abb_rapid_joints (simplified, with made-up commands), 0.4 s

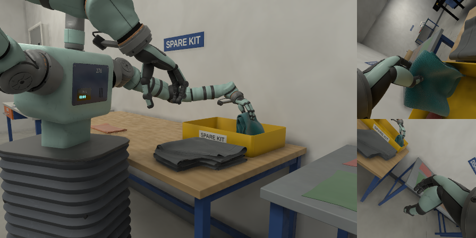R joints -32 130 39 108 154 -41 -23, 464 -251 302, 6 7 -100, 64 76 9, 47, tips 13 10 105, 18 69 105, 4 69 105. L joints 41 60 -4 50 133 -84 -60, 591 484 160, 40 -19 -90, -53 75 -39, 1, tips 17 -38 103, 16 -57 105, 2 -48 110. Torso joints 251. Base. Camera 663 -744 349, -32 93 -16, 95 32 0
T_ROB_R: MoveAbsJ [-31.9,130.4,38.8,108.2,154.4,-40.7,-22.9], v10, fine, tool0;
T_ROB_R: g_MoveTo 46.8;
T_ROB_R: Set_thumb [12.9,9.6,104.9];
T_ROB_R: Set_index [17.7,68.8,105.2];
T_ROB_R: Set_middle [3.6,69.0,105.0];
T_ROB_L: MoveAbsJ [41.1,59.7,-4.0,49.8,133.1,-84.0,-59.8], v10, fine, tool0;
T_ROB_L: g_MoveTo 1.4;
T_ROB_L: Set_thumb [17.0,-38.3,102.9];
T_ROB_L: Set_index [16.5,-56.9,104.6];
T_ROB_L: Set_middle [2.2,-47.7,109.8];
Set_torso [251.1];
Set_base [0.0,0.0,0.0];

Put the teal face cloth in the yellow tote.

T_ROB_R: MoveAbsJ [-31.9,130.4,38.8,108.2,154.4,-40.7,-22.8], v10, fine, tool0;
T_ROB_R: g_MoveTo 46.7;
T_ROB_R: Set_thumb [13.0,9.4,104.9];
T_ROB_R: Set_index [17.7,69.0,105.3];
T_ROB_R: Set_middle [3.6,69.3,105.3];
T_ROB_L: MoveAbsJ [43.4,55.7,-3.6,43.9,132.0,-83.2,-65.6], v80, fine, tool0;
T_ROB_L: g_MoveTo 0.0;
T_ROB_L: Set_thumb [17.6,-64.5,87.1];
T_ROB_L: Set_index [16.8,-41.3,99.4];
T_ROB_L: Set_middle [4.9,-25.8,97.8];
